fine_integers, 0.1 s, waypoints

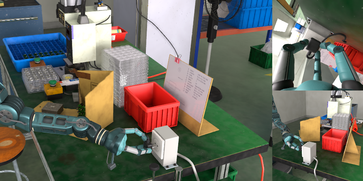R 701 -304 81, 94 -7 -34, 7 100 0, 32, tips 0 -38 156, 14 8 153, -16 9 154. Camera 142 -1334 885, 40 80 -44, 90 -44 3
70071,-30379,8142,739,19172,-473,3241,0,-3790,15610,1446,835,15349,-1639,946,15388

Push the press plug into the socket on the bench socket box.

70966,-30368,8142,730,19224,-476,1789,0,-1340,14938,-334,-196,14323,-601,340,14894
